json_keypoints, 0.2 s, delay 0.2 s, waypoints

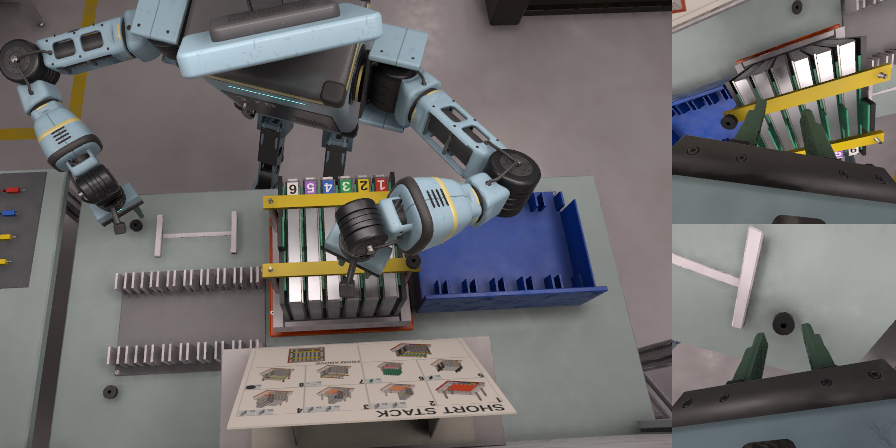R 393 -337 815, 0 0 -100, 78 -62 0, 44. L 453 274 1122, 0 0 -100, -22 -98 0, 44. Base. Camera 761 310 2119, -36 -9 -93, -27 96 1
{"right": {"points": [393.0, -337.1, 935.2, 368.1, -317.1, 815.2, 418.1, -356.8, 815.2]}, "left": {"points": [452.5, 273.5, 1241.7, 446.2, 242.5, 1121.7, 459.9, 304.6, 1121.8]}, "base": [0.0, 0.0, 0.000]}

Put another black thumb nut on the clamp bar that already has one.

{"right": {"points": [394.0, -336.6, 917.9, 368.9, -316.3, 797.9, 418.9, -356.2, 797.8]}, "left": {"points": [452.4, 273.2, 1241.7, 446.0, 242.4, 1121.6, 459.7, 304.6, 1121.8]}, "base": [-0.6, 0.8, -0.001]}
